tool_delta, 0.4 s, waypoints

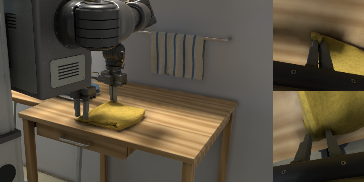R -198 492 1218, 0 100 0, 83 0 -56, 30. L -86 486 1389, 0 100 0, 83 0 -56, 4. Base. Camera 524, 1 31 95, 100 -3 0

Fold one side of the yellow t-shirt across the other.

R493500499500500500500 L500500500500500500497 B500500500
